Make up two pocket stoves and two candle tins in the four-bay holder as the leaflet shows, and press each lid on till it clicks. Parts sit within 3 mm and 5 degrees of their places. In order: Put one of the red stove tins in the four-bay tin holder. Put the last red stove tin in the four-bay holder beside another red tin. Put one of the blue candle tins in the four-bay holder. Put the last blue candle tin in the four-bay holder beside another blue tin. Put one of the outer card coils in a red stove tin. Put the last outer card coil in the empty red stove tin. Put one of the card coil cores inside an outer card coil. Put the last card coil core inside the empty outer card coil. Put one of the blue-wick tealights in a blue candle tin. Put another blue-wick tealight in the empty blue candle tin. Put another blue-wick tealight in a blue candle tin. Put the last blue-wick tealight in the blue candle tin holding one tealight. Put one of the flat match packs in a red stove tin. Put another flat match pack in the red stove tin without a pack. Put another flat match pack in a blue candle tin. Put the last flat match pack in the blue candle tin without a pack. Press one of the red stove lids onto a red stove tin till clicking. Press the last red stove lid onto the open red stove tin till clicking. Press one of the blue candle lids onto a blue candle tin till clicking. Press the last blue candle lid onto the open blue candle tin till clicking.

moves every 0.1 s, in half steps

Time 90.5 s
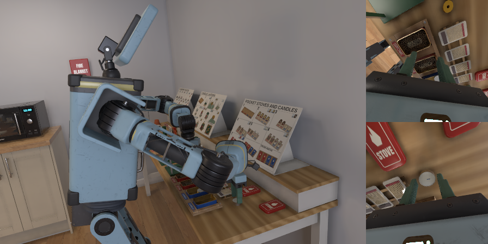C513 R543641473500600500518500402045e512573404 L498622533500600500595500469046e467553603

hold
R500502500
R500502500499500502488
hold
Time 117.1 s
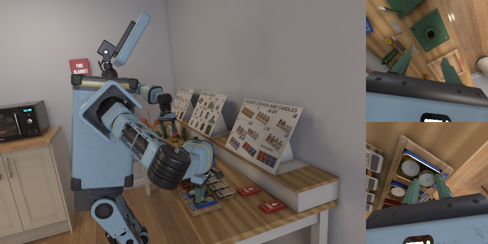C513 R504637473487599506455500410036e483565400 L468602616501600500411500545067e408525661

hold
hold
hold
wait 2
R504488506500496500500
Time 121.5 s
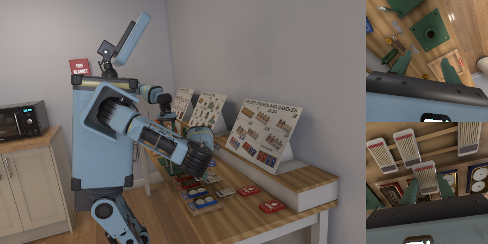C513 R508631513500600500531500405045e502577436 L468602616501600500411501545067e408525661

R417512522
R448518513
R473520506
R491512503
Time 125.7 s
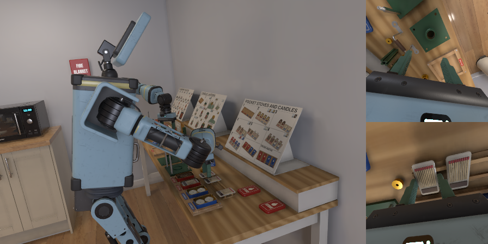C513 R518642540500600500531500405045e503581465 L468602616501600500411501545067e408525661

hold
R500500500500500500494
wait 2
R497484501
R492466499
R466450495
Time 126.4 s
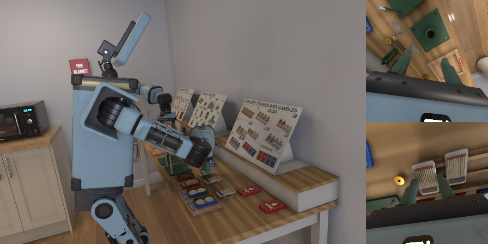C513 R516638540500600500531500405045e504580464 L468602616501600500411501545067e408525661

R435448492e505492483
R411464490500500500500e497502484
R400486491e488518490
R404506490e483526495
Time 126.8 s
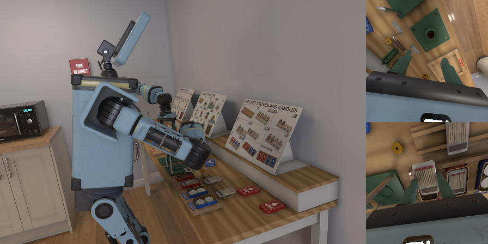C513 R500631538501600500531500405045e503581461 L468602616501600500411501545067e408524661

R423516492
R453516497502500501500
R475520498
hold
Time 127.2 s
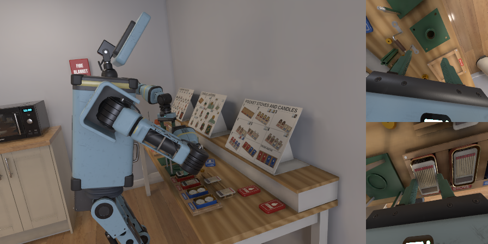C513 R488635537500600501531501405045e500585460 L468602616501600500411501545067e408525661

R500504500
hold
hold
R500506500498500499500
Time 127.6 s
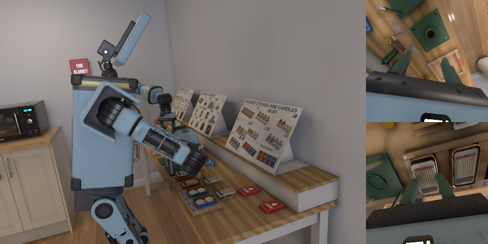C513 R488635537500600501531501405045e500586460 L468602616501600500411501545067e408525661

R500512500
R498512499
R500508500499500502510
R501504498500500500509
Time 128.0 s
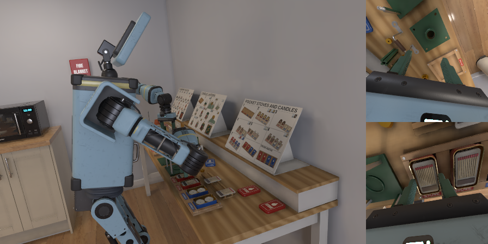C513 R488638537500600500531500405055e499586461 L468602616501600500411500545067e408525661

hold
hold
hold
hold
R507484498
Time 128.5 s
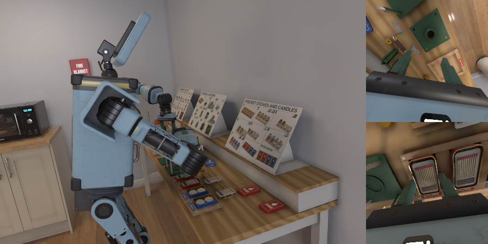C513 R488638536500600500531500405054e499586460 L468602616501600500411500545067e408525661

R519470493
R552468481499498502500
R586476467
R608486459500498500500
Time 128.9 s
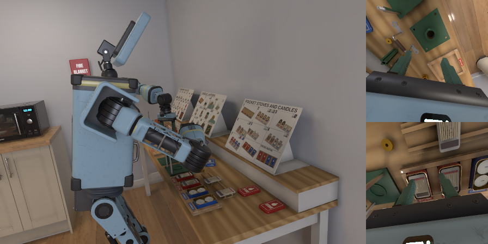C513 R502631532500600500532500405054e503582456 L468602616501600500411501545067e408524661

R610498460500498500500
R600508465500498500500e513472473
R579514469
R550518480
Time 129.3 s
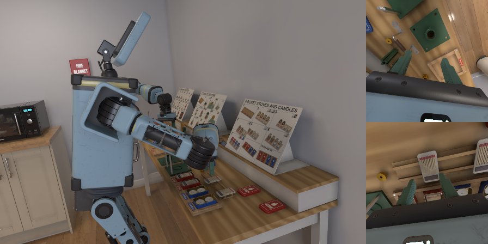C513 R521633524499600500533500406054e506576450 L468602616501600500411501545067e408524661

R524520491
R509512497
hold
hold
hold
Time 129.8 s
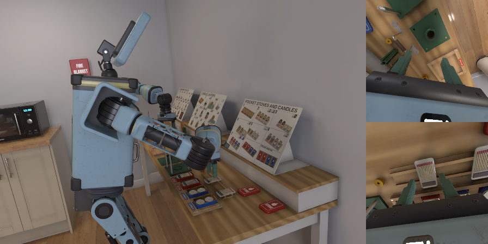C513 R523635524500600500533500406054e505576449 L468602616501600500411500545067e408524661

R499518502
R497532501500504500500
R498534499
R500524500
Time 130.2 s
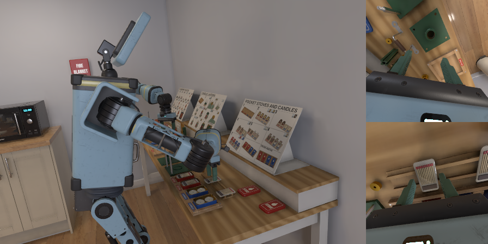C513 R523640524499600500532500405054e504578450 L468602616501600500411500545067e408524661

R500514500
R500506500
R500502500
hold
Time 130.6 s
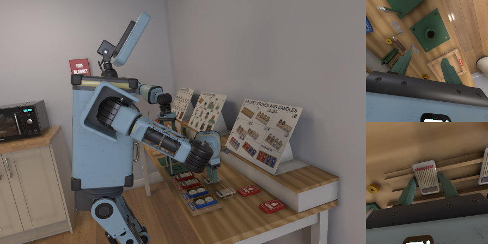C513 R523642524500600500532500405054e504579450 L468602616501600500411501545067e408524661

R500500500501500498487
hold
R500500500500500500500
hold
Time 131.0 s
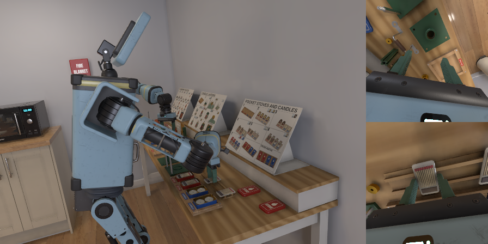C513 R523642524500600500532500405045e504579450 L468602616501600500411501545067e408524661

hold
R500500500500500500494
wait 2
R499482497
R493462489
R474448462
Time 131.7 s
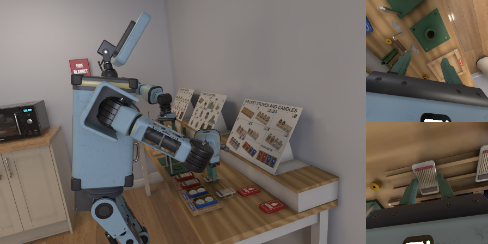C513 R522638523500600500532500405045e504578448 L468602616501600500411501545067e408524661

R452450434
R435468414e482482406
R426488405e471482400
R431504413
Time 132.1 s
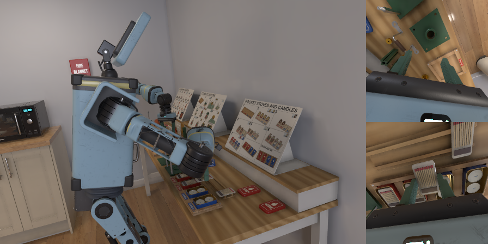C513 R512631509501600500532500405045e501574430 L468602616501600500411500545067e408525661

R445512430
R464520455
R483520476499500502500
R492514491
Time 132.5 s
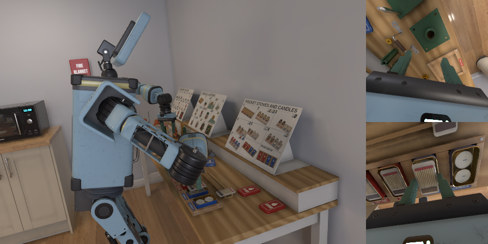C513 R502634496500600500532500405045e495574419 L468602616501600500411501545067e408525661

R499506497
hold
hold
R500506500
R499512502
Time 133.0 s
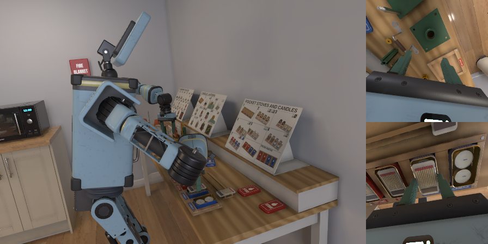C513 R502636495500600500532500405045e495574419 L468602616501600500411501545067e408524661

R499512502
R500508500500500500510
R500502500500500500509
hold
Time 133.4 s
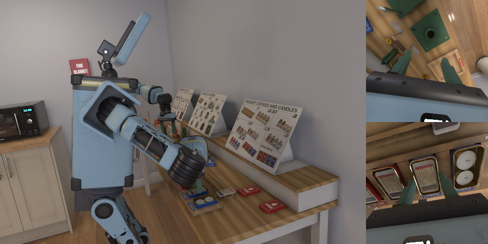C513 R502637495500600500532500405054e494575419 L468602616501600500411500545067e408524661

hold
hold
hold
R506486500
R518472497
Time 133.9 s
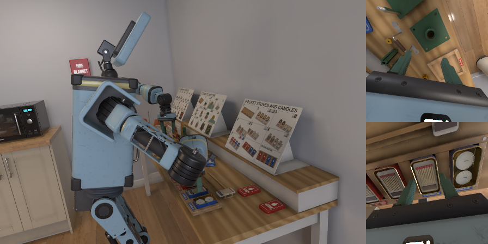C513 R502636495500600500532500405054e495574419 L468602616501600500411500545067e408524661

R548470494501498498500
R579478490
R599488487500498500500
R603498487
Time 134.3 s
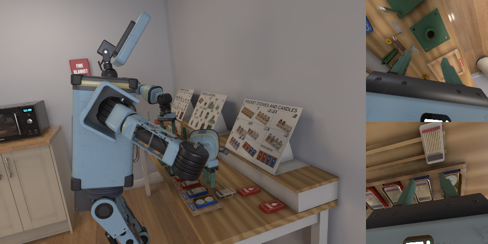C513 R520631493500600500533500406054e497570419 L468602616501600500411500545067e408524661

R592506489
R572514492
R546518494501498498500
R522518497e506498506
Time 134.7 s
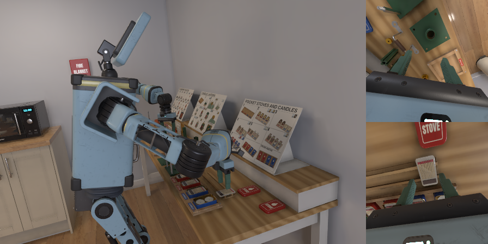C513 R533634492500600500534500406054e500570423 L468602616501600500411500545067e408524661

R507512498
hold
hold
R500500500
R500504500
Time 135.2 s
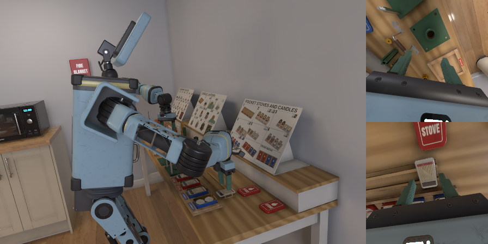C513 R534635492501600500534500406054e500569423 L468602616501600500411501545067e408525661

R500516500499504502500
R500530500499506502500
R500530500
R500524500
